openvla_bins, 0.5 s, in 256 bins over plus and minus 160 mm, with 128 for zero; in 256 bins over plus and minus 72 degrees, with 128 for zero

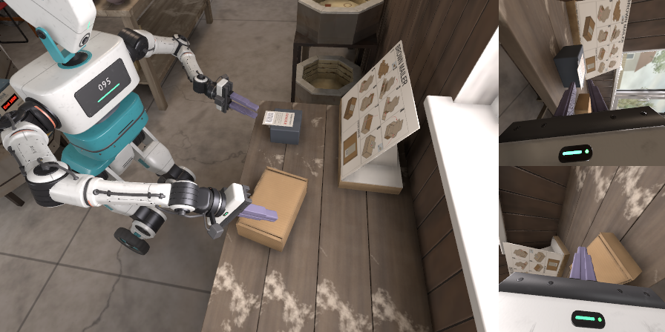R 61 135 808, 80 26 54, -58 59 57, 0. L 19 -213 1164, 85 47 -24, 10 -59 -80, 30. Base. Camera 1634, -7 -61 -79

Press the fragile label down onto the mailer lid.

128 128 128 128 128 128 0 142 133 126 128 128 128 60 128 128 128
